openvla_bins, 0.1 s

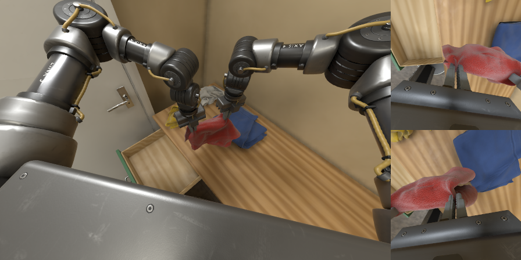R 146 -63 617, 0 56 83, 92 -33 22, 5. L -10 -6 580, 10 52 85, 91 -39 13, 7. Base. Head 12 56. Camera 1533, 0 -56 -83

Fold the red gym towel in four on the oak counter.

128 128 128 128 128 128 0 128 128 128 128 128 128 16 128 128 141 128 128
